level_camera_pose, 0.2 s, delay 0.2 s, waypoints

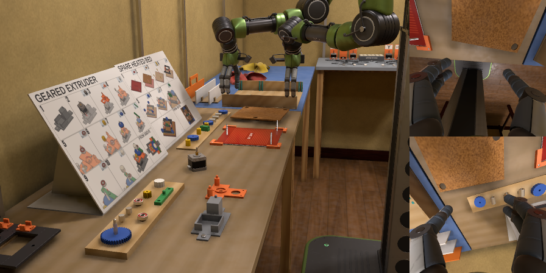R 97 328 1805, 0 100 -1, -45 -1 -89, 93, tips 0 -56 146, 12 54 147, -12 54 147. L 319 328 1717, 0 100 -1, 28 1 96, 94, tips 0 56 145, 12 -55 146, -12 -55 146. Base. Camera 444, -1 28 96, 100 2 0
R524582701500600499455499411093t500500500i500500500m500500500 L580582679500600499528501596094t500500500i500500500m500500500 B500500500

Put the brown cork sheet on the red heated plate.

R524590704500600499455499411093t500499500 L580590682500600499528501596093t500500501
